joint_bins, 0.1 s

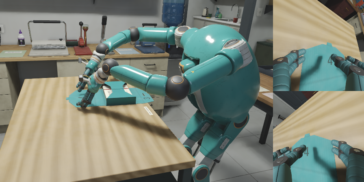R joints 91 65 -75 88 -104 37 -26, 689 -175 882, 58 37 -72, -6 -87 -49, 67, tips 0 -42 146, 12 41 146, -12 43 146. L joints 85 34 -50 73 -121 55 -32, 701 -10 883, 52 -46 -72, -6 -86 50, 67, tips 0 42 145, 12 -41 147, -12 -44 147. Torso joints 422. Base. Camera 778 1070 1335, -29 -89 -36, -95 30 4

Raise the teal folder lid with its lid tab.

128 130 129 133 124 128 135 133 128 128 128 128 128 128 128 128 128 127 130 129 134 125 128 134 133 128 128 128 128 128 128 128 128 128 128 128 128 128
